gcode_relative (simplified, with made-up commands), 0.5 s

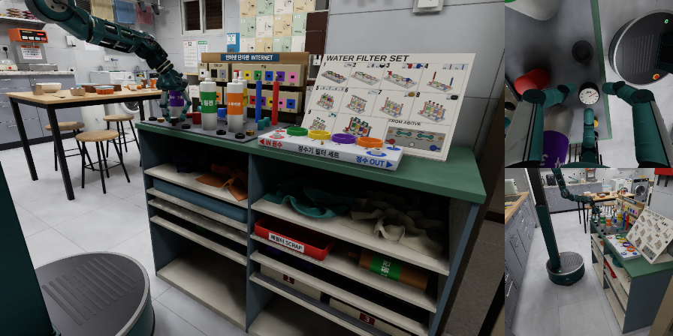R 445 -79 804, 0 1 -100, -77 64 0, 48, tips 0 -32 153, 28 16 153, -28 16 153. Base. Camera -231 -885 983, 78 52 -35, 56 -83 2

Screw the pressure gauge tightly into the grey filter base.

G91 G1 X-0.4 Y0.0 Z-5.0 A0.0 B0.0 C0.0 S17.8
M100 (thumb) 0.0 8.8 0.0
M100 (index) -6.7 -3.8 0.1
M100 (middle) 6.7 -3.8 0.0
